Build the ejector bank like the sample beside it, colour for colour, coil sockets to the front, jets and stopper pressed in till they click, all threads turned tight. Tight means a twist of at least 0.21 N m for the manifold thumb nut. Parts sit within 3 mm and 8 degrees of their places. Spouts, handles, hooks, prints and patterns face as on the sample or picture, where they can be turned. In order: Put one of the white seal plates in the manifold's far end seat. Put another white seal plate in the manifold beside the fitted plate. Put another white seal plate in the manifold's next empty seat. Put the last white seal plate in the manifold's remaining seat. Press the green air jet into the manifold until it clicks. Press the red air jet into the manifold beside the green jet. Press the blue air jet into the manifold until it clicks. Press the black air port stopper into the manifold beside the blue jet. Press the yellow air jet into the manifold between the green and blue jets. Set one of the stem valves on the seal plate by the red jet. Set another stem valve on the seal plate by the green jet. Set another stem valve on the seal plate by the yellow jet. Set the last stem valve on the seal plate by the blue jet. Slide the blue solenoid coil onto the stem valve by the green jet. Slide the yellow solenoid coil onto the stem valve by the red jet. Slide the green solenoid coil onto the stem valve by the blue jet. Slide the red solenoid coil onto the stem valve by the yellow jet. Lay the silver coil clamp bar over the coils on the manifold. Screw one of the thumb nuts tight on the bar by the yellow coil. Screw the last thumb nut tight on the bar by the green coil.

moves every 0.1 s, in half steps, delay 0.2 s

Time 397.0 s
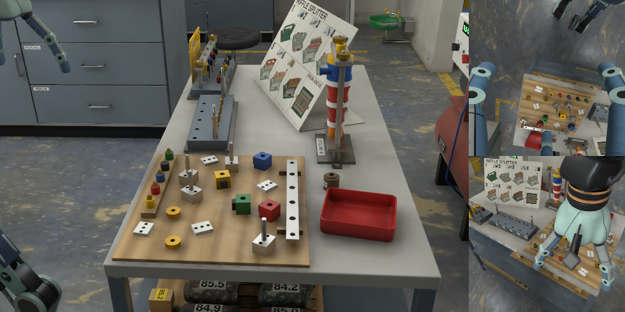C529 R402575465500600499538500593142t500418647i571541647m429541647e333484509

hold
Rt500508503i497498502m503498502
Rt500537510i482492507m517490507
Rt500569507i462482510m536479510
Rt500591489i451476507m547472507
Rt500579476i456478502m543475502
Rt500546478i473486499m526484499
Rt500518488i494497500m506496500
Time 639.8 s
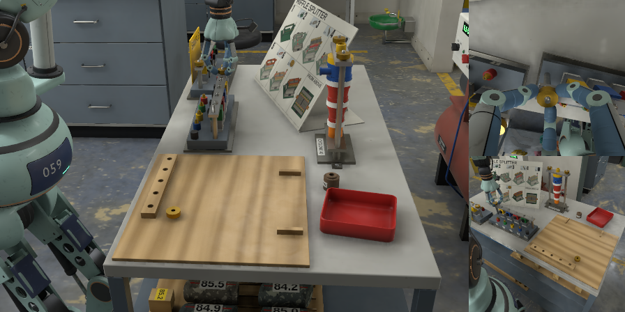C529 R487631614500600500464500407029t500478646i520512646m484515646e432521567

R502498499t500499500i501500500m497499500
R502484499i502501500m496499500
R500468496500498500500t500498500m496499500
R494454476500488500500m497499501
R490450453500476500500t500497501i502501501m496500501
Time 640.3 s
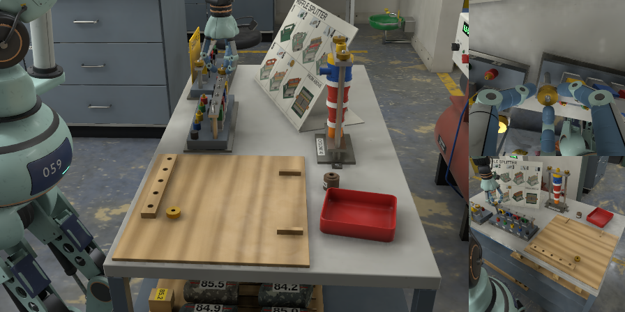C529 R488629614500600500464500407034t500475646i522513646m480514646e432520566

R491462439500468500500
R491476430500462500500i502501500
R489488431501462502500t500499500
R488492429501462502500
R488496429500462500500
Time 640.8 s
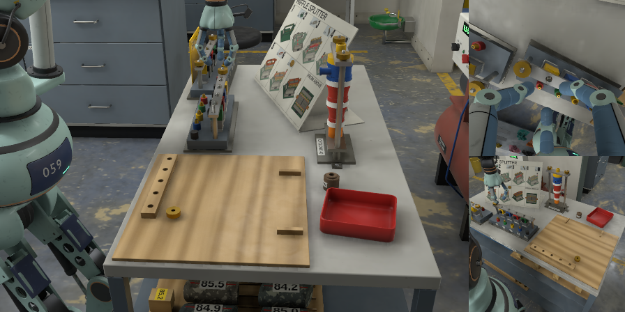C529 R485619600500600500489500401040t500472647i524514647m476514647e427510557

R488498429500462500500
R488500429498462501500
R489502431498462501500
R489502431500462500500
R488504429500462500500
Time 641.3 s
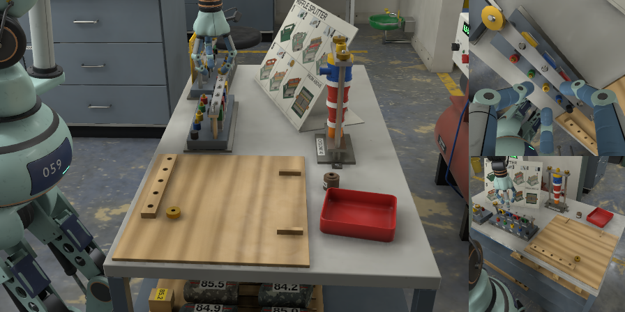C529 R482618581500600500525500403041t500471647i525514646m476514647e423503546

R488504429500462500500
R490504428500462500500
R488506429498462501500
R489508431498460501500
R489508431500460500500
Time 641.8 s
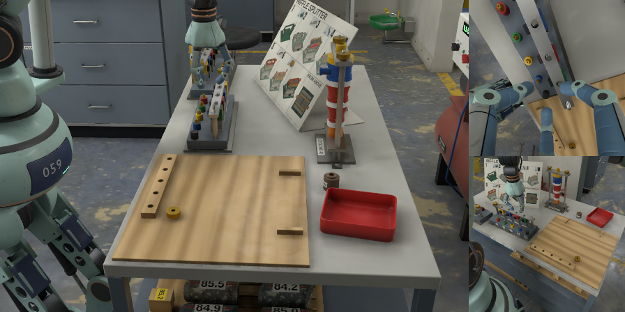C529 R478620562500600501557501418041t500471647i525514646m475514647e419499537

R488506429500462500500
R488506429500462500500
R488506429500462500500
R489506431500462500500
R489508431498462501500
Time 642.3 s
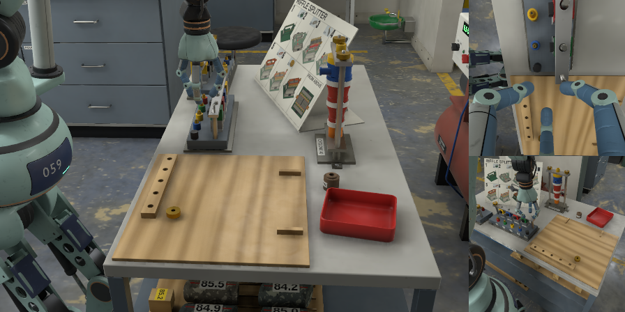C529 R475622542500600501583501444041t500471647i525514646m475514647e416497529

R489508431497462499500
R489506431499462498500
R486506430500462500500
R488508429500462500500
R489510431500462500500
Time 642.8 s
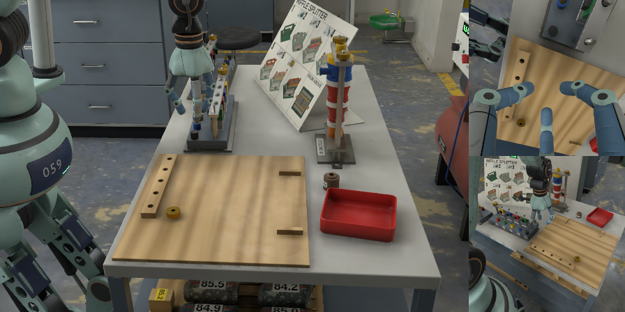C529 R472623523500600500597500476041t500471647i525514646m475514647e414495523

R489512431498462501500
R488512429498460501500
R488514429500460500500
R489516431500462500500
R489518431499462498500
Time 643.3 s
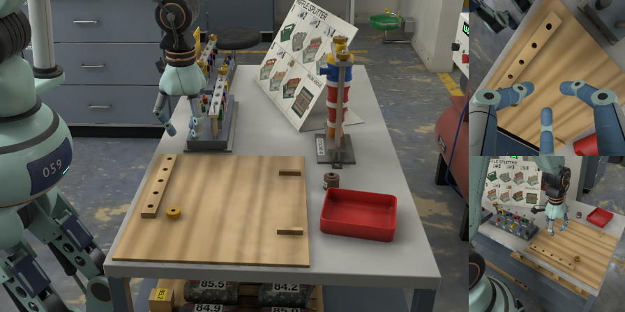C529 R468626504500600501599500512041t500471647i525514646m475514647e414496516

R488522429499462498500
R488526429498462501500
R489534431498462501500
R490542432500462500500
R490556437500466500500
